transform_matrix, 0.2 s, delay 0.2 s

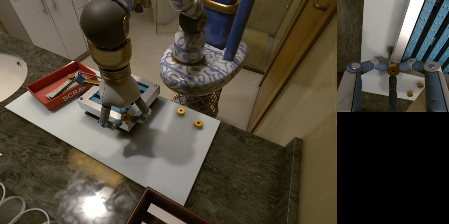R 553 145 82, 1 0 -100, -100 3 -1, 28, tips 0 -21 133, 19 11 133, -20 11 132. Camera 722 414 481, -51 -39 -77, -65 76 4
matrix: -0.025 -1.000 0.008 0.553 -1.000 0.025 0.004 0.145 -0.004 -0.008 -1.000 0.082; gripper: 0.028; thumb: 0.000 -0.021 0.133; index: 0.019 0.011 0.133; middle: -0.020 0.011 0.132

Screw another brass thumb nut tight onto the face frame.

gripper: 0.007; thumb: 0.000 -0.014 0.129; index: 0.008 0.005 0.127; middle: -0.009 0.005 0.128
